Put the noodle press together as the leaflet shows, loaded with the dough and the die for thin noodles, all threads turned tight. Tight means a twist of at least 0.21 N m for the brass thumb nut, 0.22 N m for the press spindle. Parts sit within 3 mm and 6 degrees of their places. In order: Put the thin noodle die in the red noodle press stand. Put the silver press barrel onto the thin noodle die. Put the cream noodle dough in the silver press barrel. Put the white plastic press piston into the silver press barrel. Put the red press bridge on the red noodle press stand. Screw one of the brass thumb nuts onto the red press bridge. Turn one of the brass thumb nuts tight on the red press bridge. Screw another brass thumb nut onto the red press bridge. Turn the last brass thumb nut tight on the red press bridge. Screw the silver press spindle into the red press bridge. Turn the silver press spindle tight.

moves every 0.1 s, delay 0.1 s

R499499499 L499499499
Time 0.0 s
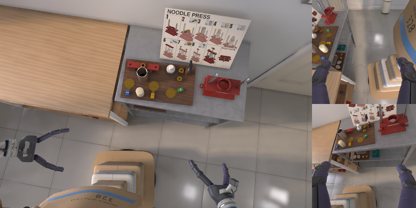C579 R553701226483567572592536488126t500426646i500574647e567687133 L412701240576564496494501400126t500575646i500426647e313682225

R499497499 L499497499
R499493499e498492497 L499494499e501497501
R499488499e497485495 L499489498e502493502
R499483498e497480494 L499484498e502487502
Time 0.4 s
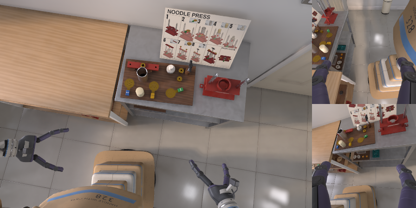C579 R553699226483567572592536488126t500426646i500574647e566684132 L412698240576564496494501400126t500575646i500426647e313680225

R499479498e497477495 L499479499e501481502
R499475499e498473496 L499475499e502479501
R500472499e498472498 L499473499e503478502
R499475499e499475498 L500475499e503480502
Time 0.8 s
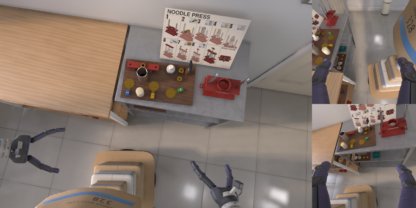C579 R553689226483567572592536488126t500426646i500574647e565673130 L412689240576564496493501400126t500575646i500426647e314672226

R499478499e499478498 L500478499e502481501
R499481499e499481498 L499482499e500483500
R499482499e499482498 L499482498e499483500
R499481499e500481498 L499480499e500481499
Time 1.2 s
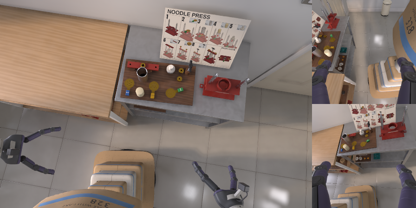C579 R553681226483567572592536488126t500426646i500574647e564665130 L412681240576564496494501400126t500575646i500426647e315664226

R499480498e500480499 L499480499e499480499
R499478498e499478499 L499479499e498477497
R499479499e499479499 L499480499e498478497
R499483499e500482499 L499483499e498482498
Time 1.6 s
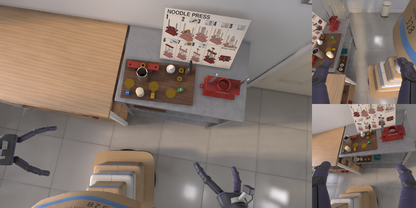C579 R553673226483567572592536488126t500426646i500574647e564656129 L412673240576564496494501400126t500575646i500426647e314655225

R499481499e500481499 L499482499e498480498
R499477499e499477498 L499478499e498476497
R499478499e499478498 L499479498e498477497
R499481499e499481499 L499481498e499480498
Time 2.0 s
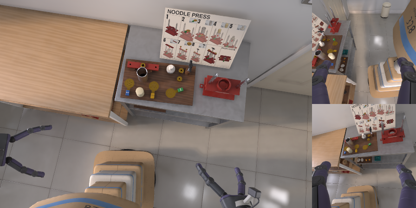C579 R553665226483567572592536488126t500426646i500574647e564648128 L412665240576564496494501400126t500575646i500426647e313646224

R499482499e500482499 L499482499e499482499
R500481499e500481499 L499481499e499481499
R499479499e499479499 L499480499e499479499
R499478498e499478498 L499479499e499478498
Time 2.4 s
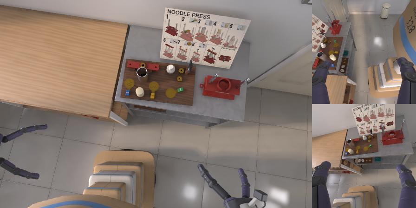C579 R553658226483567572592536488126t500426646i500574647e563639128 L413658240576564496494501400126t500575646i500426647e313638223

R499479498e499479498 L499479499e499478499
R499478499e499477499 L499477499e499477499
R499477499e499477499 L499478498e499478499
R499478499e499477499 L499479499e499479499
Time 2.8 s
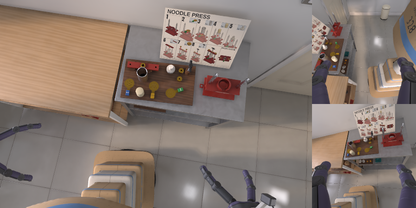C579 R553649226483567572592536488126t500426646i500574647e563630127 L413649240576564496494501400126t500575646i500426647e313629223

R499479499e498477498 L499479499e499479499
R499481499e498479498 L499480499e499480499
R499484498e498482497 L499485498e499484499
R499489498e498486497 L499490498e499488500
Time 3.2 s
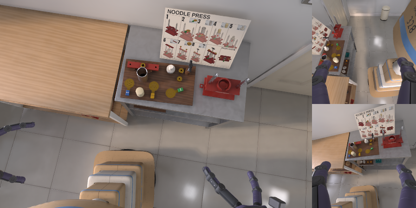C579 R553642226483567572592536488126t500426646i500574647e562621126 L412642240576564496494501400126t500575646i500426647e313621222

Re499493498 L499495498
hold
hold
hold
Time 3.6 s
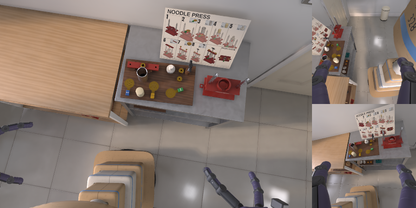C579 R553641226483567572592536488126t500426646i500574647e562620126 L412641240576564496494501400126t500575646i500426647e312619222

L499498499
R500501500499502502500t500505500i500494500
R502515503493512511500t500512500i500488500
R504531507486523522500t500511500i500489500
R506542510482532528500t500509499i500490499
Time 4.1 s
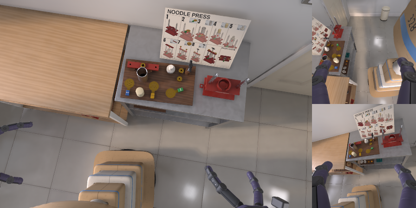C579 R554645227483570569586544476113t500434646i500564647e564619129 L412641240576564496494501400126t500575646i500426647e312619222

R506544511481535528500t500507500i500489500
R506545511481537526500t500506500i500489500
R506546510481539525500t500506500i500488500
R506546510481540523500t500507500i500489500
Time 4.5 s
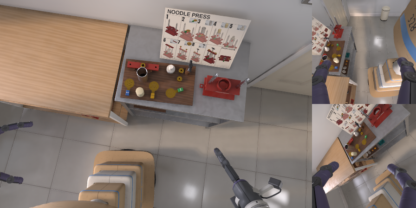C579 R557665232485581556541557429091t500444646i500552647e570617140 L413641240576564496494501400126t500575646i500426647e312619222

R506546511482541521500t500507500i500489500
R506545511482542519500t500508500i500488500
R506545511482543517500t500508500i500488500
R506545510483543515500t500508500i500494500
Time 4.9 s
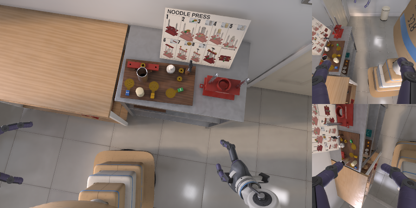C579 R560685237487590541476537410068t500453646i500538647e577620157 L412641240576564496494501400126t500575646i500426647e312619222

R506545511483544513500t500508500i500495500
R506545511483545511500t500511500i500496500
R505546511484546510500t500502500i500495499
R505546511484547507500t500511498i500481495
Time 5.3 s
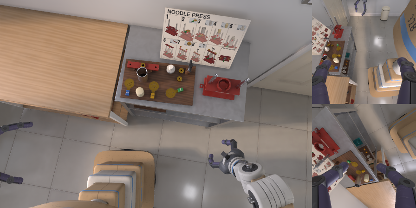C579 R562704241490596524422508438050t500465646i500531647e579629175 L413641240576564496494501400126t500575646i500426647e312619222

R506546512484548505500t500504499i500495499
R505545512485547503500t500514497i500485496
R505545511486544501500t500500501i500509502e486528543
R505543510490532500500i500510502e486521537
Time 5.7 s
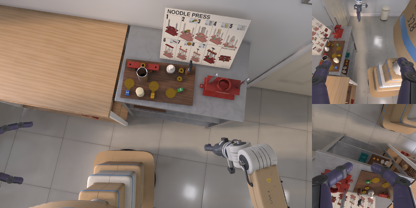C579 R565724246493599507400493500027t500474644i500518644e575642193 L413641240576564496494501400126t500575646i500426647e312619222

R506537509495517498500
R503522505499507498500
R501507501t500499500
hold
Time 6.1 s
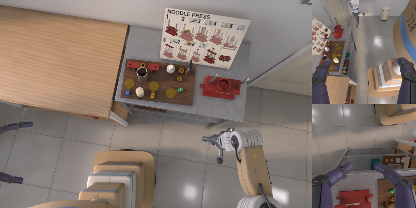C579 R567738249495600501403495524043t500470646i500529646e572647199 L413641240576564496494501400126t500575646i500426647e312619222

hold
L499499499
hold
R498497500
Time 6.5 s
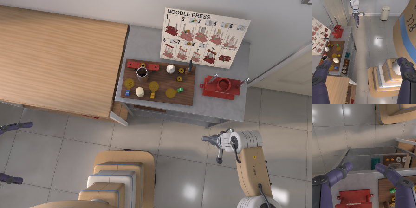C579 R567737249495600501403495524044t500469646i500530646e572647199 L413641240576564496494501400126t500575646i500426647e312619222

hold
R498497499
hold
hold
hold
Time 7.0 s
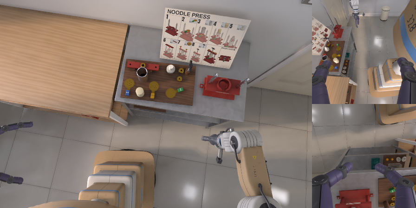C579 R567737249495600502403495524044t500469646i500530646e572647199 L413641240576564496494501400126t500575646i500426647e312619222

R499498499 B500497506
B502492517
B503485531
B505479545
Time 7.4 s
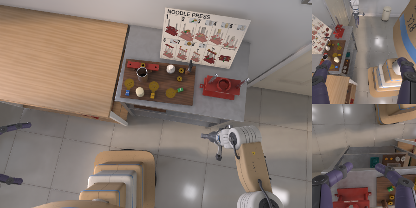C579 R566737255495600501402495519044t500469646i500530646e573647206 L412641239577564499498501400126t500575646i500426647e313619217

B506473558
B507470567
B508467573
B509464577
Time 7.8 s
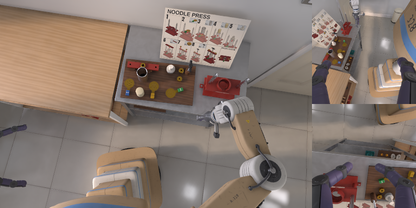C579 R560737281495600500400495501044t500469646i500530646e576647234 L412641237575564513516501401126t500575646i500426647e318619197

B509464577
B509466575
B508468569
R499498498500500500500 B506473559
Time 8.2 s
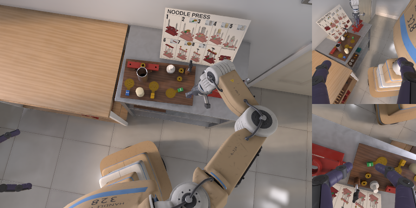C579 R547737309495600499402495480044t500469646i500530646e573647266 L412641235571565529537501407126t500575646i500426647e328619175

B505478548
R499497497 B504484535
B502491520
hold
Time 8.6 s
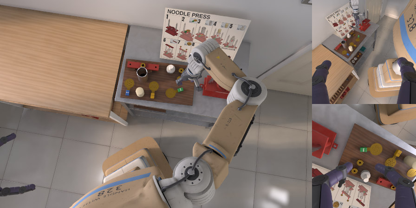C579 R538737322495600498405495470044t500469646i500530646e569647281 L412641233567564536547501412126t500575646i500426647e335619165

hold
hold
hold
hold
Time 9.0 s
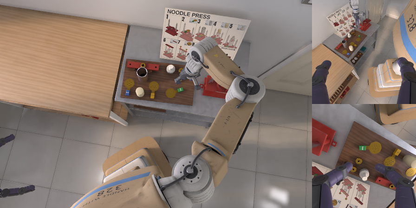C579 R538737321495600499405495469044t500469646i500530646e569647282 L411641233567564537547501412126t500575646i500426647e335619165

hold
hold
hold
R499518498
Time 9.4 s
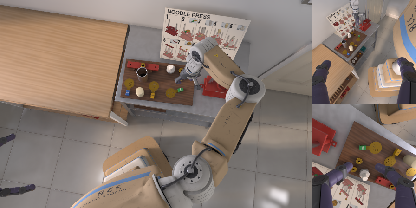C579 R538737322495600499405495469044t500469646i500530646e569647281 L411641233567564536547501412126t500575646i500426647e335619165

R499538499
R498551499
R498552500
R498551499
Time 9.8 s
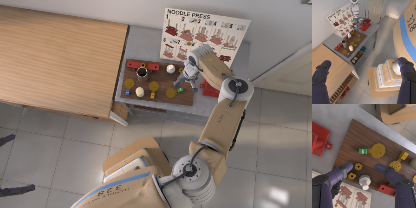C579 R538756322495600498405494470044t500469646i500530646e562656283 L411641233567564537547501412126t500575646i500426647e335619165

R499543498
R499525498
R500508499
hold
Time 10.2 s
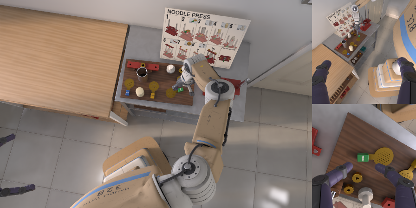C579 R537768322495600498405495469044t500469646i500530646e555663283 L411641233567564537547501412126t500575646i500426647e335619165

hold
hold
R480498492500497500500
R460498486500494500500
